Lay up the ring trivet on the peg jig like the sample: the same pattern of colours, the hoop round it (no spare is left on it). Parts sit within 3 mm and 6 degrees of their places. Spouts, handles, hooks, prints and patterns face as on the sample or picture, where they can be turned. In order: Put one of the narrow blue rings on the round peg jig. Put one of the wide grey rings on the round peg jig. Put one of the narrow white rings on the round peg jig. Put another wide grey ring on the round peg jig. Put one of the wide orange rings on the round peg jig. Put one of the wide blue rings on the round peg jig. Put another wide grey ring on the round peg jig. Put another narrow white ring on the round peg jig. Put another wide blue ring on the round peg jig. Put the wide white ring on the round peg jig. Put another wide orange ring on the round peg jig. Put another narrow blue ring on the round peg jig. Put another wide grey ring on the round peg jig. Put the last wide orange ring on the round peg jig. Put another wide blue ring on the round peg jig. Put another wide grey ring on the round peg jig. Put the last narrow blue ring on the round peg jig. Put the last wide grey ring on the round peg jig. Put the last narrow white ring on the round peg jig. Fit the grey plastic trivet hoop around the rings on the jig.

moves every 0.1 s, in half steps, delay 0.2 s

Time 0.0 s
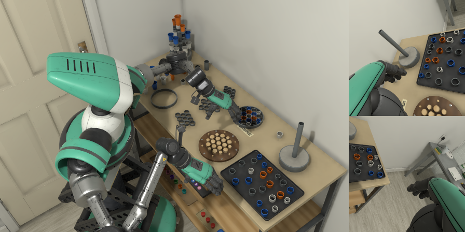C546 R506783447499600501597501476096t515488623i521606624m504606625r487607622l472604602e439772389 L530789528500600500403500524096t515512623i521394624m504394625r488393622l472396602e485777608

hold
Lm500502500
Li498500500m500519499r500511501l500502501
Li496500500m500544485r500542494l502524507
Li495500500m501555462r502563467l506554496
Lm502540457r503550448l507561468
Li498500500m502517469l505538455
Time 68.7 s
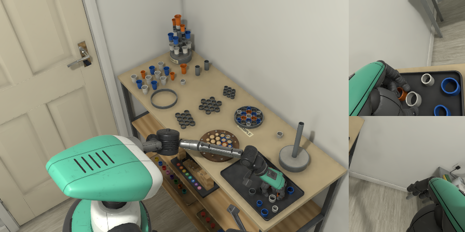C546 R551783380499600500597501524096t515488623i521606624m504606625r487607622l472604602e500770300 L575841469503600498406503535016t515475624i515433625m506457574r490460566l479461559e473800509

Lt500498499i500501499
Lt501494498i501506498m500499498r500500498l500500498
Lm500500497r500500497
L498498499t500494499m500500497l500500497
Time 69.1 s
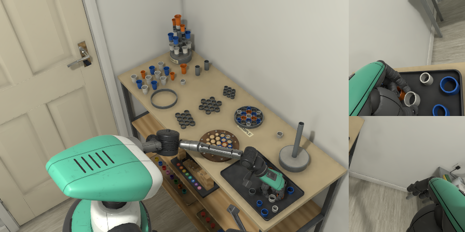C546 R551783379499600500597501524096t515488623i521606624m504606625r487607622l472604602e500770300 L575842469503600499406503535013t515474624i515435625m506457574r490460566l479461559e473800509

L498488499m500500497r500500497
L500476500m500500497r500500497l501499498
L498460504500496500500t500493499i500506499m500500497l501499498
L493454510500490500500m500500497r500500497l500499498
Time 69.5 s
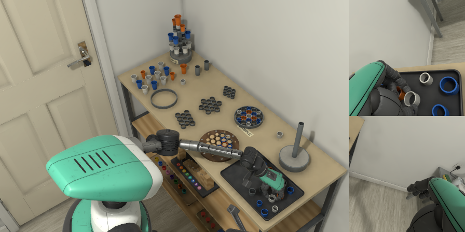C546 R551783380499600500597501524096t515488623i521606624m504606625r487607622l472604602e500770300 L575841469503600499406504535012t515473624i516436625m506456570r490460562l479460556e473799509

L479454534500484500500
L463462557500480500500i501507498m500500497r500499498l500500498
L448478579500478500500
L441492587500478500500e432486556
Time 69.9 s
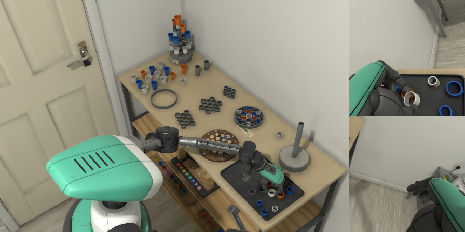C546 R551783379499600500597501524096t515488623i521606624m504606625r487607622l472604602e500770300 L572832474504600499404504527012t515473624i515436626m506456567r490460559l478459554e469797515

L440500591499478502500m500499499r500499499l500499499
L442500590499478502500
L442500590499480502500
L441500589499480502500
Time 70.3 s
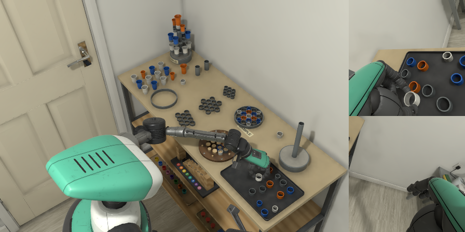C546 R551783380499600500597501524096t515488623i521606624m504606625r487607622l472604602e500770300 L560830492504600499401504512012t515473624i515436625m506456565r490458558l478459552e454794526

L441500589500478500500
L441500589500478500500
L440502591499478502500
L440502591499478502500
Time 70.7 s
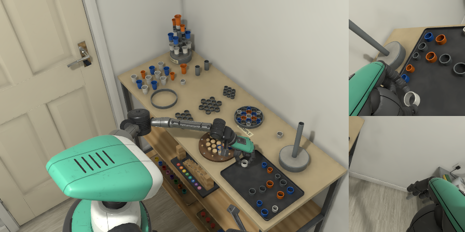C546 R551783380499600500597501524096t515488623i521606624m504606625r487607622l472604602e500770300 L548830510504600500400504496012t515473624i515436625m506455564r490458558l478458552e439787533

L441502589502478501500
L443500588502480501500
L447504581499480502500
L455506569499478502500
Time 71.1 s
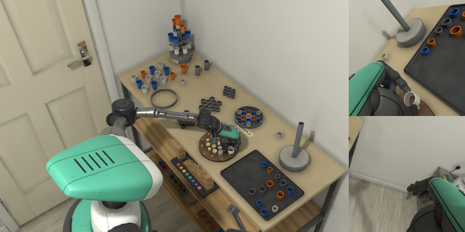C546 R551783380499600500597501524096t515488623i521606624m504606625r487607622l472604602e500770300 L536830529504600501402504481012t515473624i515436625m506455564r490458558l478458552e425776536

L469512549500482500500
L481512531500488500500
L491508513502494501500
hold
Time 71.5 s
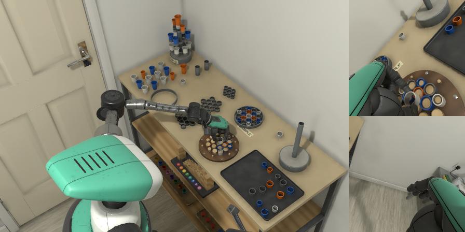C546 R551783380499600500597501524096t515488623i521606624m504606625r487607622l472604602e500770300 L528832541504600501405504469012t515473624i515436625m506455564r490458558l478458552e419768537

L500500500
L500500500500500500500
hold
L500508500
L500516500
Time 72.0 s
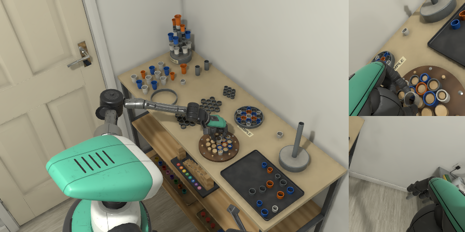C546 R551783380499600500597501524096t515488623i521606624m504606625r487607622l472604602e500770300 L527832542503600501406504467012t515473624i515436625m506455564r490458558l478458552e419768537

L498518499
L498514499
L500510500
L500506500
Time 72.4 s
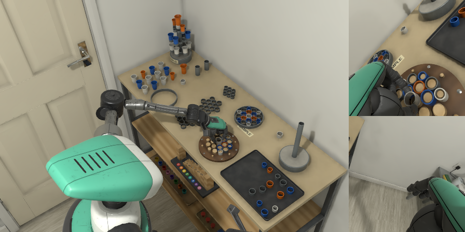C546 R551783380499600500597501524096t515488623i521606624m504606625r487607622l472604602e500770300 L527835542503600501406504467012t515473624i515436625m506455564r490458558l478458552e419769537

hold
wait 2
L500500500t500497499i500503499
L500502500t499500500i500501500
Lt500501500i500499500
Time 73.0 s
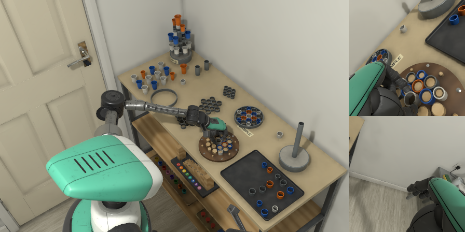C546 R551783380499600500597501524096t515488623i521606624m504606625r487607622l472604602e500770300 L527836542503600502406504467013t515473624i515436625m506455564r490458558l478458552e420770537

Lt500501500i500498500
Lt500502500i500498500
Lt500503500i500497500
L500494500t500507500i500492500m500500502r500500502l500501501
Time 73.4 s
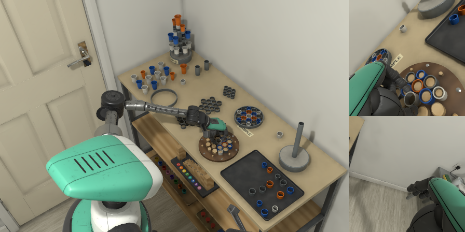C546 R551783380499600500597501524096t515488623i521606624m504606625r487607622l472604602e500770300 L527837542503600502406503467016t515475624i515434625m506455564r490458558l478458552e420770537

L501486498l501503503
L508478488500502500500t500504500m500501507r500501506l501502504
L520474474500506500500i500498500m500501507l501502503
L539480452500508500500r500501505l500499504
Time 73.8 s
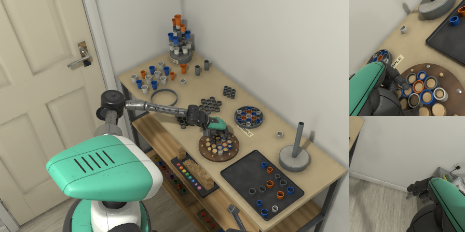C546 R551783380499600500597501524096t515488623i521606624m504606625r487607622l472604602e500770300 L527834542503600501406504467025t515481624i515426625m506456568r490459561l479461555e420770537

L554488435500510500500m500500503r500500502l500500503e549552495
L563494422500510500500m500500502r500500502l500500503
L567496419500510500500
L568498416500510500500
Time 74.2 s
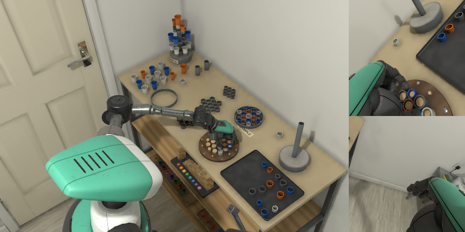C546 R551783380499600500597501524096t515488623i521606624m504606625r487607622l472604602e500770300 L537832529503600501404503473026t514482624i515425625m506457574r490459565l479461559e428779536

L568498416501512498500
L568498416501512498500
L567498417501512498500
L568496416500510500500
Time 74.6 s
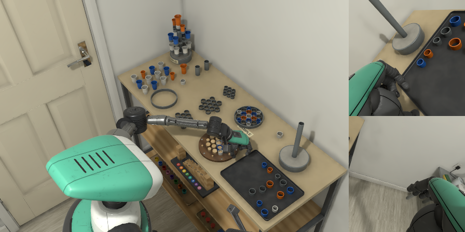C546 R551783380499600500597501524096t515488623i521606624m504606625r487607622l472604602e500770301 L551832512503600501402503481026t514482624i515425625m506457574r490459566l479461560e444791530

L568498416500510500500
L566498416501510498500
L566498416501510498500e573508451
L567498417499510497500e572502449
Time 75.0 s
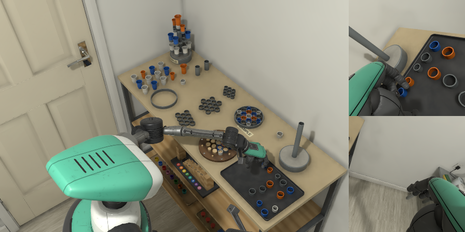C546 R551783380499600500597501524096t515488623i521606624m504606625r487607622l472604602e500770301 L566832495503600501401503488026t514482624i515425625m506457574r490459566l479461560e461797521

L567502419499512497500e569500442
L559510426501512498500e559500444
L548516439501510498500
L530524461500508500500
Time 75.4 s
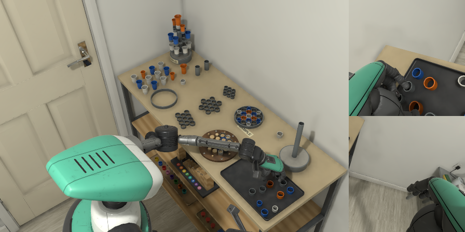C546 R551783380499600500597501524096t515488623i521606624m504606625r487607622l472604602e500770300 L579832478503600500400503496026t514482624i515425625m506457574r490459566l479461560e475797509

L516524481498506499500
L505516494
L500506500
hold
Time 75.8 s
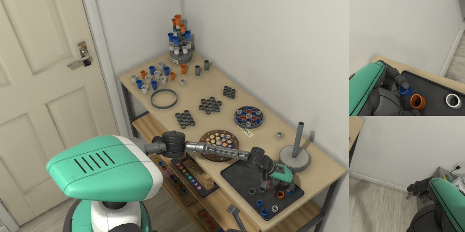C546 R551783380499600500597501524096t515488623i521606624m504606625r487607622l472604602e500770300 L584837473503600500400503501026t515482624i515425625m506457574r490459566l479461560e479797504

hold
L500512500t501497500i500503500
L500524500t501494500i500505500
L498526499t500495500i500505500
L500516500t500495500i500505500
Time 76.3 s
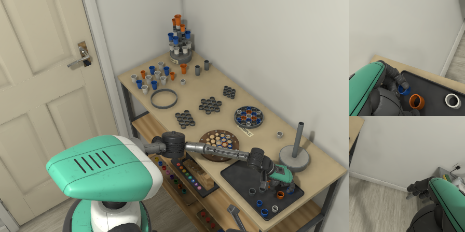C546 R551783379499600500597501524096t515488623i521606624m504606625r487607622l472604602e500770300 L584839473504600499400504501024t515480624i515427625m506457574r490459566l479461560e479798504

Lt500496500i500505500
Lt500496500i500505500
Lt500495500i500505500
Lt500495500i500505500
